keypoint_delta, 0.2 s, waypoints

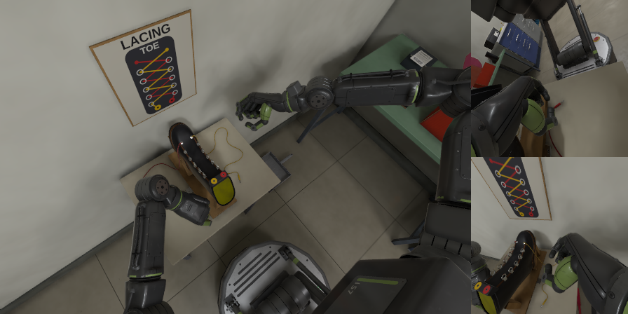R 81 570 370, -52 71 -47, -61 8 79, 5, tips 17 32 106, 18 62 108, 6 44 74, -10 40 66, -21 39 60. L -41 773 144, 8 98 16, -91 1 42, 7, tips 17 -31 107, 18 -62 108, 6 -43 74, -10 -40 66, -22 -39 59. Base. Camera 800, 10 90 42, 99 -11 0

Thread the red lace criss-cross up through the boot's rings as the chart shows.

R500500500497500504503500497t500500500i500500500m500500500r500500500l500500500 L502504500t500500500i500500500m500500500r500500500l500500500
